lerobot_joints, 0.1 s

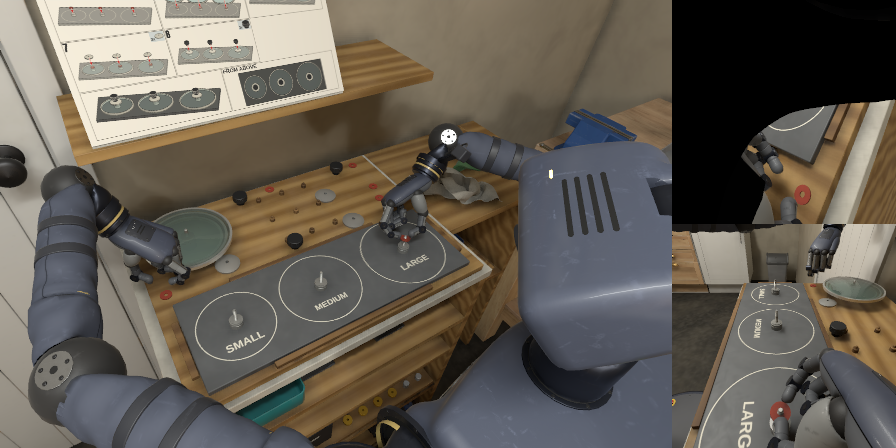R joints 76 58 -73 98 129 -76 -22, 435 -174 62, -52 22 -82, 37 93 2, 7, tips 17 30 108, 19 61 108, 7 45 63, -10 43 56, -22 42 51. L joints 84 36 -71 51 113 -111 -103, 576 276 53, 0 0 -100, 59 81 0, 15, tips 18 -26 107, 17 -68 108, 7 -43 74, -10 -41 66, -21 -39 59. Torso joints 523. Base. Camera 11 306 671, 59 -43 -68, -54 -84 5
{"right_j1.pos": 76.2, "right_j2.pos": 58.4, "right_j3.pos": -73.4, "right_j4.pos": 98.3, "right_j5.pos": 129.4, "right_j6.pos": -76.0, "right_j7.pos": -21.6, "right_grip.pos": 8, "right_thumb_x.pos": 16.8, "right_thumb_y.pos": 30.3, "right_thumb_z.pos": 107.6, "right_index_x.pos": 18.8, "right_index_y.pos": 60.7, "right_index_z.pos": 107.9, "right_middle_x.pos": 6.6, "right_middle_y.pos": 44.5, "right_middle_z.pos": 63.1, "right_ring_x.pos": -10.4, "right_ring_y.pos": 42.6, "right_ring_z.pos": 55.7, "right_little_x.pos": -22.0, "right_little_y.pos": 41.6, "right_little_z.pos": 50.6, "left_j1.pos": 84.4, "left_j2.pos": 35.9, "left_j3.pos": -71.0, "left_j4.pos": 51.1, "left_j5.pos": 112.9, "left_j6.pos": -111.2, "left_j7.pos": -102.9, "left_grip.pos": 16, "left_thumb_x.pos": 17.7, "left_thumb_y.pos": -25.8, "left_thumb_z.pos": 106.8, "left_index_x.pos": 17.2, "left_index_y.pos": -68.2, "left_index_z.pos": 108.0, "left_middle_x.pos": 6.6, "left_middle_y.pos": -43.3, "left_middle_z.pos": 73.7, "left_ring_x.pos": -9.6, "left_ring_y.pos": -40.6, "left_ring_z.pos": 65.6, "left_little_x.pos": -21.0, "left_little_y.pos": -39.5, "left_little_z.pos": 59.4, "t1.pos": 522.9, "forward.pos": 0.0, "left.pos": 0.0, "turn_left.pos": 0.0}

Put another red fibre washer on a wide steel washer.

{"right_j1.pos": 75.3, "right_j2.pos": 58.4, "right_j3.pos": -73.5, "right_j4.pos": 98.3, "right_j5.pos": 129.0, "right_j6.pos": -75.5, "right_j7.pos": -22.2, "right_grip.pos": 0, "right_thumb_x.pos": 17.0, "right_thumb_y.pos": 36.8, "right_thumb_z.pos": 104.7, "right_index_x.pos": 19.8, "right_index_y.pos": 53.5, "right_index_z.pos": 104.2, "right_middle_x.pos": 6.6, "right_middle_y.pos": 44.6, "right_middle_z.pos": 63.1, "right_ring_x.pos": -10.6, "right_ring_y.pos": 42.9, "right_ring_z.pos": 55.3, "right_little_x.pos": -21.3, "right_little_y.pos": 40.7, "right_little_z.pos": 51.2, "left_j1.pos": 82.9, "left_j2.pos": 35.9, "left_j3.pos": -71.0, "left_j4.pos": 51.0, "left_j5.pos": 112.2, "left_j6.pos": -110.1, "left_j7.pos": -103.9, "left_grip.pos": 15, "left_thumb_x.pos": 17.6, "left_thumb_y.pos": -25.7, "left_thumb_z.pos": 106.8, "left_index_x.pos": 17.3, "left_index_y.pos": -68.2, "left_index_z.pos": 107.9, "left_middle_x.pos": 6.6, "left_middle_y.pos": -43.7, "left_middle_z.pos": 73.3, "left_ring_x.pos": -9.7, "left_ring_y.pos": -40.6, "left_ring_z.pos": 65.0, "left_little_x.pos": -20.8, "left_little_y.pos": -39.5, "left_little_z.pos": 59.5, "t1.pos": 522.9, "forward.pos": -0.1, "left.pos": 0.0, "turn_left.pos": 0.0}
